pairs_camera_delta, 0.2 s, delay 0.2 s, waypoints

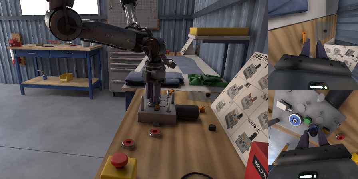R 77 33 787, 0 95 32, 55 27 -79, 33. L 179 -130 1044, 61 78 15, 67 -40 -62, 24. Base. Camera 359, 0 -95 -31

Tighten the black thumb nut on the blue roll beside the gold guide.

R: position x=+0 y=+0 z=+0 rotation rx=-0.3 ry=-21.2 rz=-7.1 grip=+1 | L: position x=+0 y=+0 z=+0 | base forward=+0 left=+0 turn_left=+0.0
